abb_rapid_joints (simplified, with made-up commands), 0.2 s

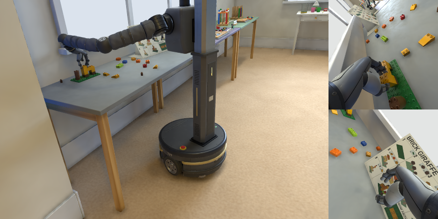R joints 88 58 -86 103 89 -56 0, 556 -205 903, 0 0 -100, 70 71 0, 46, tips 15 16 124, 23 77 126, 6 77 125, -10 40 66, -21 40 59. L joints 58 61 -38 50 100 -96 -89, 526 523 843, 1 2 -100, -29 96 2, 25, tips 14 -23 124, 24 -62 125, 5 -64 124, -10 -43 56, -22 -42 51. Torso joints 590. Base. Camera -1044 1208 1266, 67 -60 -44, -69 -72 -6
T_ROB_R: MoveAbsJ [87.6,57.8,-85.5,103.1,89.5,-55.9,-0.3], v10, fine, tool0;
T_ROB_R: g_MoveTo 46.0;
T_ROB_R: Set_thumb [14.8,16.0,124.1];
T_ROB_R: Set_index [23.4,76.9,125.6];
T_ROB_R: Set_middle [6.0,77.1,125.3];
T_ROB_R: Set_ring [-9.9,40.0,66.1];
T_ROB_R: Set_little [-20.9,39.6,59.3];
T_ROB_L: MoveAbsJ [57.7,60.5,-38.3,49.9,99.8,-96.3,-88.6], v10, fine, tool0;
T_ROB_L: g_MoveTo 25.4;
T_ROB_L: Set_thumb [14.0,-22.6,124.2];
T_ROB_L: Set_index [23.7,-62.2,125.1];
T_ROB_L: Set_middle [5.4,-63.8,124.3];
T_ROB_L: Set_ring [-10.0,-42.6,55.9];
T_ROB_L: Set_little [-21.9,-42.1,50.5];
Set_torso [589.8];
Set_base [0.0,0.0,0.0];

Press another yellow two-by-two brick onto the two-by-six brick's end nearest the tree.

T_ROB_R: MoveAbsJ [87.7,57.3,-85.6,102.5,89.5,-56.1,-0.3], v20, fine, tool0;
T_ROB_R: Set_thumb [14.8,15.7,124.0];
T_ROB_R: Set_index [23.4,77.0,125.6];
T_ROB_R: Set_middle [6.0,77.2,125.3];
T_ROB_R: Set_ring [-10.0,40.0,66.1];
T_ROB_R: Set_little [-20.7,39.6,59.5];
T_ROB_L: MoveAbsJ [57.2,59.6,-38.9,48.5,99.2,-95.9,-89.6], v40, fine, tool0;
T_ROB_L: g_MoveTo 10.9;
T_ROB_L: Set_thumb [19.1,-57.2,112.2];
T_ROB_L: Set_index [21.3,-46.3,119.6];
T_ROB_L: Set_middle [5.1,-50.3,119.0];
T_ROB_L: Set_ring [-10.1,-42.8,55.7];
T_ROB_L: Set_little [-21.5,-42.1,50.5];
Set_torso [588.7];
Set_base [-0.1,0.0,0.0];
